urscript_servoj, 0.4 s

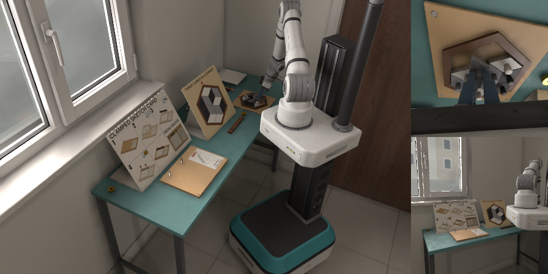R joints 123 58 104 59 24 -132, -157 -482 50, 25 -25 -93, 72 70 1, 10. Torso joints 601. Base. Camera 1081 920 1231, -41 -66 -63, -85 53 -1
servoj([2.1412, 1.0138, 1.8221, 1.0250, 0.4197, -2.3100])
rq_move(231)
set_torso([0.601])
set_base([0.000, 0.000, 0.0000])

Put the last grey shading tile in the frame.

servoj([2.1383, 1.0448, 1.8077, 1.0613, 0.4091, -2.3468])
rq_move(255)
set_base([0.000, 0.000, 0.0001])
